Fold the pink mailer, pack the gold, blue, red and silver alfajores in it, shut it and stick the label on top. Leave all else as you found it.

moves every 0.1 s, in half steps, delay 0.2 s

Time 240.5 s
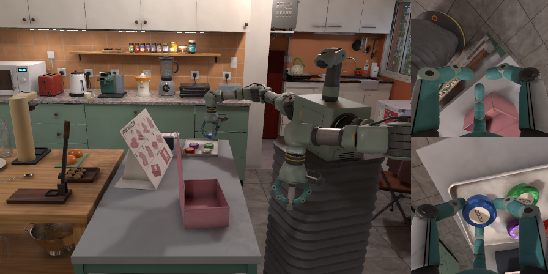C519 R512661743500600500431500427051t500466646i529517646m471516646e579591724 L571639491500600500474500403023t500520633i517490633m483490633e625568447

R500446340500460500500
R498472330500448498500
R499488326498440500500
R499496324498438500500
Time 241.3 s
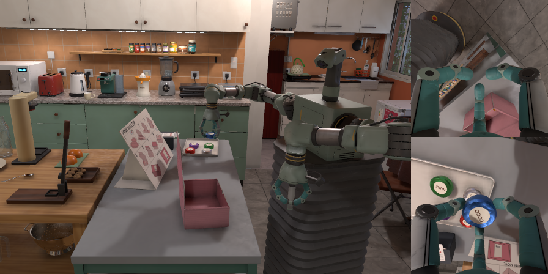C519 R511647693500600500471500404051t500466646i529517646m471516646e575592723 L571639491500600500474500403023t500520633i517490633m483490633e625568447

R497496323500436500500e385532428
R497496323500436500500e380532413
R499496324500436500500e380528400
R500496322498438500500e383522389
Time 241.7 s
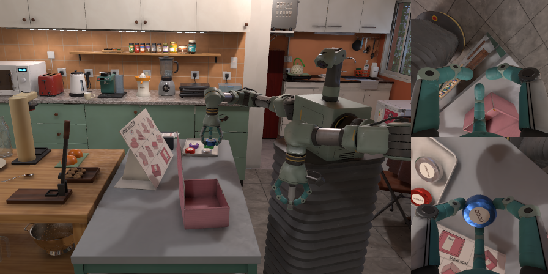C519 R510647667499600500504501400051t500466646i529517646m471516646e558599714 L571639491500600500474500403023t500520633i517490633m483490633e625568447

R500498322498438500500
R499496324498438500500
R499496324500436500500
R499496324500436500500
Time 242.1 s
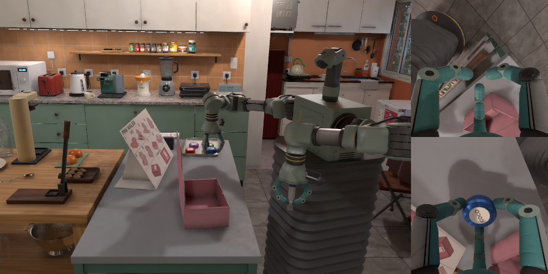C519 R510647634500600500544500410051t500466646i529517646m471516646e538602696 L571639491500600500474500403023t500520633i517490633m483490633e625568447

R499498324500436500500
R497498325498436502500
R492496328498438502500
R484496339498448502500
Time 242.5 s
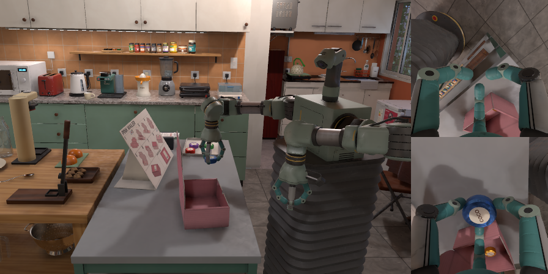C519 R509647608500600501570500429051t500466646i529517646m471516646e523602671 L571639491500600500474500403023t500520633i517490633m483490633e625568447

R475498353500460502500
R459504368500476502500
R450512389
R461510426
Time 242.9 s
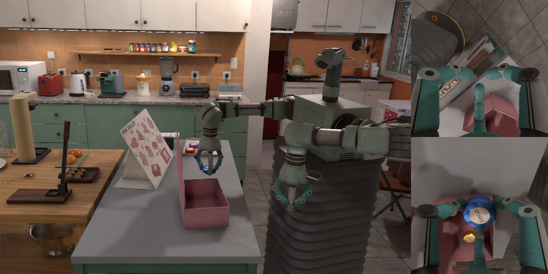C519 R507647576500600500591500459051t500466646i529517646m471516646e517599644 L571639491500600500474500403023t500520633i517490633m483490633e625568446

R477506464
R493500492498500502500
R499498504
hold
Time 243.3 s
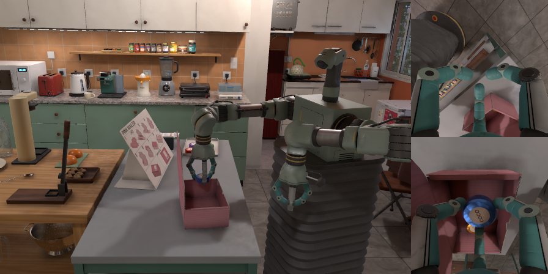C519 R500649560500600501593500464051t500466646i529517646m471516646e517598628 L571639490500600500474500403023t500520633i517490633m483490633e625568447

hold
hold
hold
R501498504
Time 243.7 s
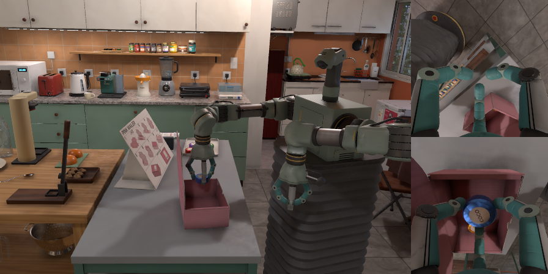C519 R500649560499600500593501464051t500466646i529517646m471516646e517598628 L571639491500600500474500403023t500520633i517490633m483490633e625568447

hold
Rt500515495i483489494m518490494
hold
hold
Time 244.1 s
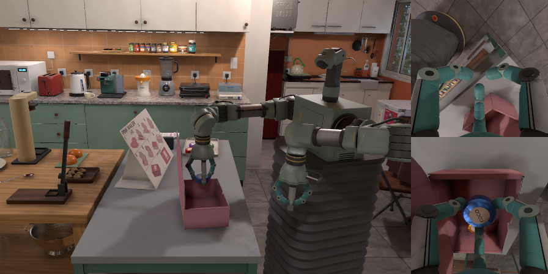C519 R500649560499600500593501464051t500466646i529517646m471516646e517598629 L571639491500600500474500403023t500520633i517490633m483490633e625568446

R502530502
R502564502e505552495
R502594502e509572496
R502598502e511576494
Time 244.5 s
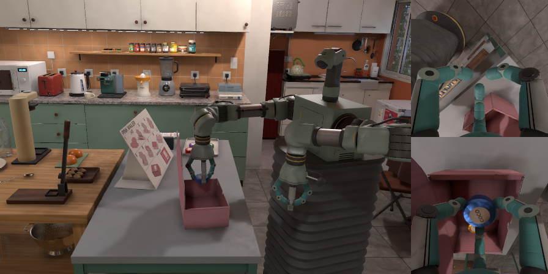C519 R500649561499600500593501464051t500466646i529517646m472517646e517598629 L571639491500600500474500403023t500520633i517490633m483490633e625568446

R501586504
R501566504
R501542504
R502522502
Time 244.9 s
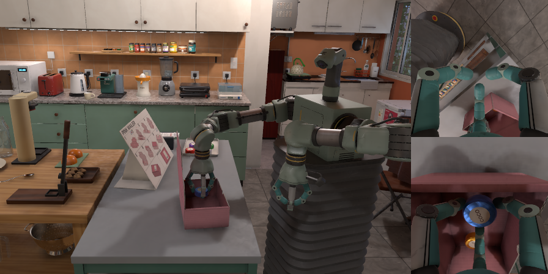C519 R500665560500600500593500464051t500466646i529516646m472517646e519610629 L571639491500600500474500403023t500520633i517490633m483490633e625568446

R502510502
R502502502
hold
hold
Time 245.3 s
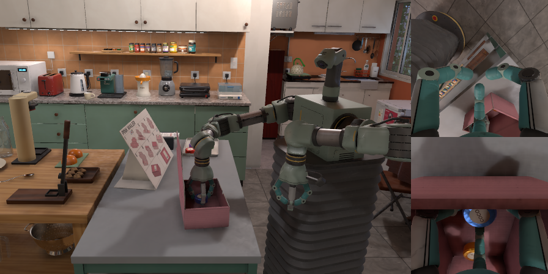C519 R500671561500600500593500464051t500466646i529516646m472517646e519614629 L571639491500600500474500403023t500520633i517490633m483490633e625568446

Rt500511496i486492495m513492495
Rt500504499i495497499m504497499
Rt500499500i501500500m499500500
Rt500498500i502501500m498501500
Rt500497500i503501500m498502500
Rt500496500i503502500m497502500
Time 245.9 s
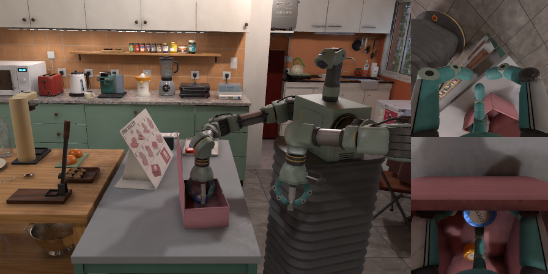C519 R500672561499600500593501464054t500465646i530517646m470517647e519614629 L571639491500600500474500403023t500520633i517490633m483490633e625568446

Rt500488500i510506500m490506500
Rt500484500i514509500m485508500
hold
hold
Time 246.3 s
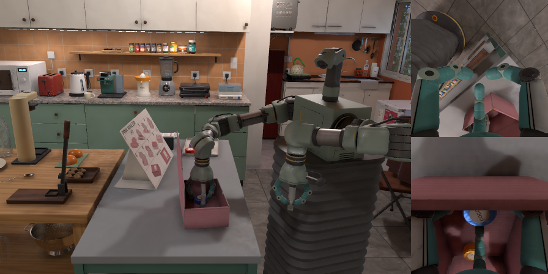C519 R500671561499600500593501464069t500456646i536521647m464521647e519614629 L571639491500600500474500403023t500520633i517490633m483490633e625568446

hold
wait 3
R502494502
R502472502
R502444502
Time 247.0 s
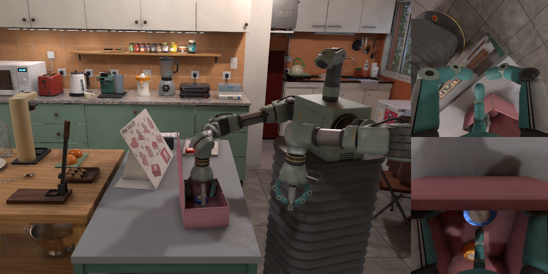C519 R500672561499600500593501464091t500447646i546527646m454527647e519614629 L571639491500600500474500403023t500520633i517490633m483490633e625568446

R502412502
R505392507
R513390527
R525402556
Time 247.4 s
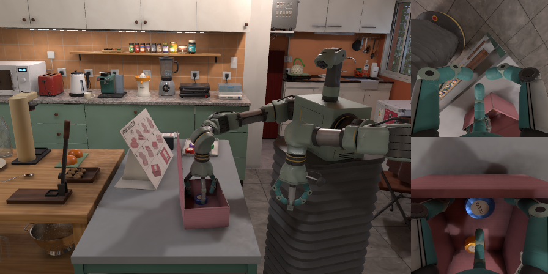C519 R499665561499600500593501464091t500447646i546527646m454527647e518609629 L571639491500600500474500403023t500520633i517490633m483490633e625568446

R540434601500506498500
R552464636500514498500
R553486661500524498500
R547494672500528498500
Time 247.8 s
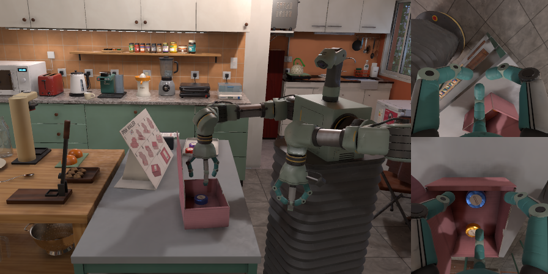C519 R502648568499600500593501463091t500447646i546527646m454527647e517599637 L571639490500600500474500403023t500520633i517490633m483490633e625568446

R525498675500532498500
R503498675500532498500e554510655
R481500674500532498500
R467500673500532498500
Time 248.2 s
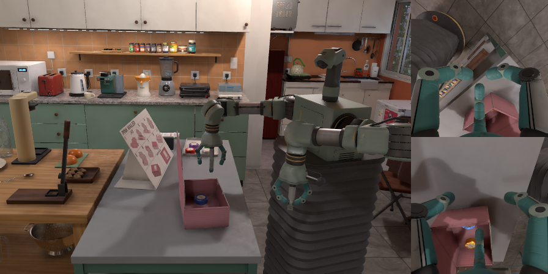C519 R510646595499600500587500450091t500447646i546527646m454527647e521600664 L571639491500600500474500403023t500520633i517490633m483490633e625568446

R458500673500532500500
R456498673502534500500
R454498672502534500500
R455498670502532500500
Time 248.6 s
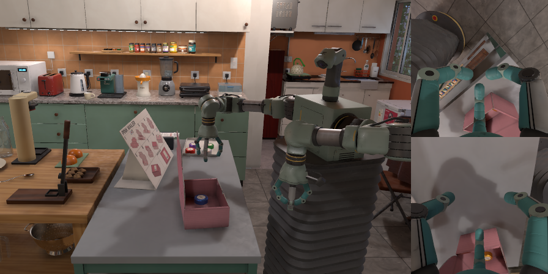C519 R506647620500600499577499437091t500447646i546527646m454527647e532600688 L571639491500600500474500403023t500520633i517490633m483490633e625568446

R455498670500532500500
R455498670502532500500
R455498670502532500500
R455498668502532500500
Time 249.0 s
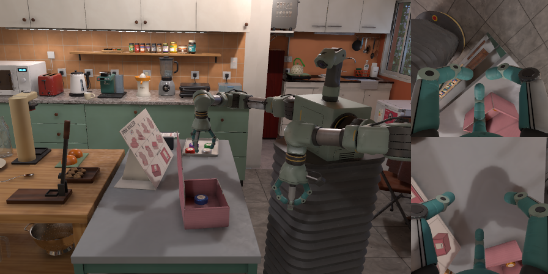C519 R497647652500600499562499421091t500447646i546527646m454527647e545598703 L571639491500600500474500403023t500520633i517490633m483490633e625568446

R459498659502528502500
R462502645502524502500
R467516632502516502500
R471526616
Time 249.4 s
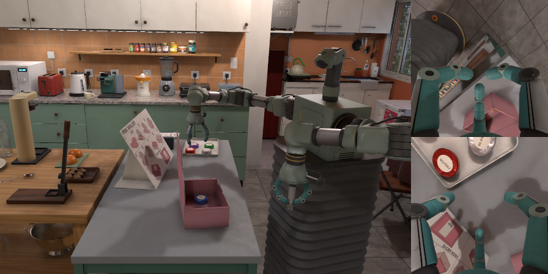C519 R489647681500600499546499411091t500447646i546527646m454527647e552596710 L571639491500600500474500403023t500520633i517490633m483490633e625568446

R481524580
R491512541
hold
R502498500
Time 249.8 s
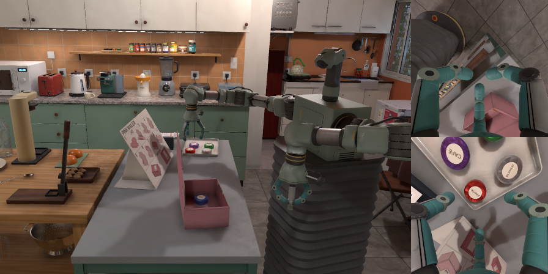C519 R484650699500600499540499408091t500447646i546527646m454527647e553596711 L571639491500600500474500403023t500520633i517490633m483490633e625568446

hold
R502496498500500500500
R502496498
hold
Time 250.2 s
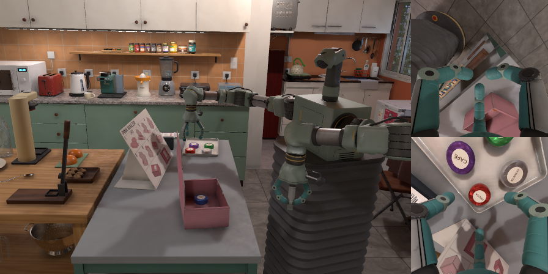C519 R483651703500600500540500408091t500447646i546527646m454527647e553597711 L571639491500600500474500403023t500520633i517490633m483490633e625568446

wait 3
R503496495
hold
hold
R502496498
